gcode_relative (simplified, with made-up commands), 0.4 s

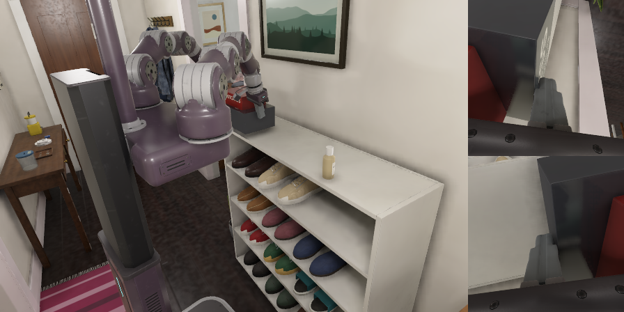R 586 170 96, 27 9 -96, 11 99 12, 0. L 626 458 108, 41 -17 -89, 21 97 -9, 0. Camera -269 -778 527, 53 73 -44, 78 -62 -9

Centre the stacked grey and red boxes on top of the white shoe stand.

T1 G91 G1 X-0.3 Y-38.1 Z0.4
T2 G91 G1 X0.5 Y-38.5 Z-0.1
